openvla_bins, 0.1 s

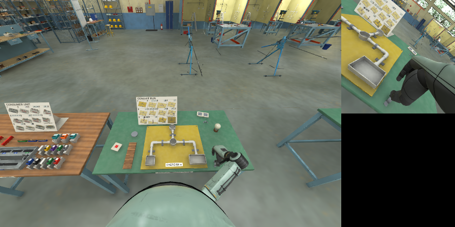R 335 334 865, -2 71 71, -9 -70 70, 20, tips 20 29 148, 20 83 150, 8 52 89, -14 48 80. Base. Head 0 45. Camera 953, 0 -71 -71

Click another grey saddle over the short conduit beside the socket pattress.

135 129 128 128 139 138 49 128 128 128 128 128 128 128 128 128 128 128 128 128 128 128 128 128
